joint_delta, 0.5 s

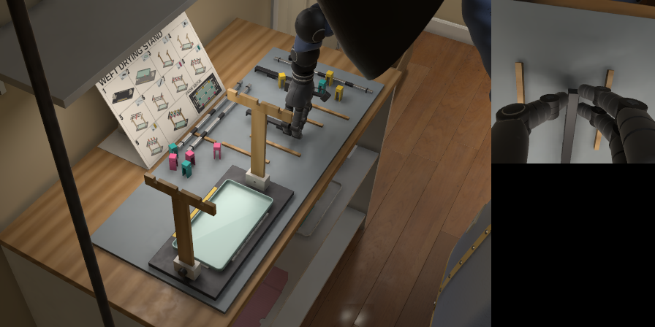R joints 120 59 -128 112 -72 12 54, 679 -427 51, 0 6 -100, 8 99 6, 11, tips 0 -17 176, 15 16 178, -15 15 178. Torso joints 627. Base. Camera 248 909 1318, 29 -64 -71, -91 -41 0

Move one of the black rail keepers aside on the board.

R489493497504504479497489t500516493i500487495m500487495 B500500500
